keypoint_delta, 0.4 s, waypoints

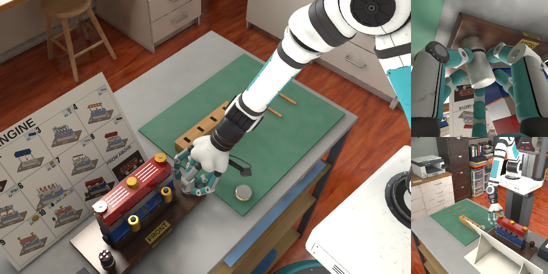R -33 881 563, -50 85 -17, -80 -53 -28, 40, tips 0 -28 146, 26 -8 147, 17 23 146, -17 23 147, -27 -9 147. Base. Camera 951, 1 78 63, 100 -1 0

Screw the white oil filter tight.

R501502500475487507518508491t500501500i497500500m499499500r501498500l508503500 B500500500
